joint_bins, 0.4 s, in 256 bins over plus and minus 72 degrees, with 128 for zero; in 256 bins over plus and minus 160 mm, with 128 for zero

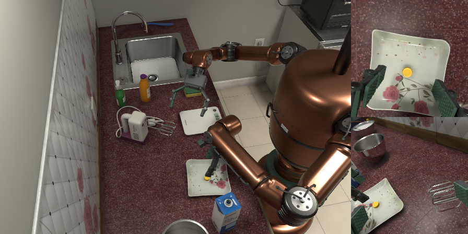R joints 39 55 -17 107 -92 60 159, 606 -117 228, 45 72 -53, 85 -53 0, 138. L joints 77 54 -61 104 -101 88 49, 551 112 125, 19 -5 -98, -27 -96 0, 83. Torso joints 364. Camera 813 777 1231, -12 -65 -75, -98 19 -1

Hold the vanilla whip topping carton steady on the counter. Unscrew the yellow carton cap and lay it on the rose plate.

done
